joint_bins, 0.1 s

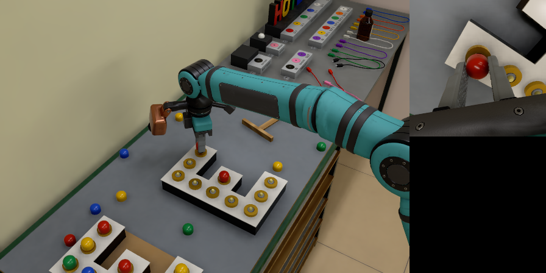R joints 8 25 79 0 76 -57, 891 -111 87, 0 0 -100, -76 65 0, 27. Camera 309 613 927, 46 -59 -66, -80 -60 -2

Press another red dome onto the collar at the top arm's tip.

128 128 129 128 127 128 34
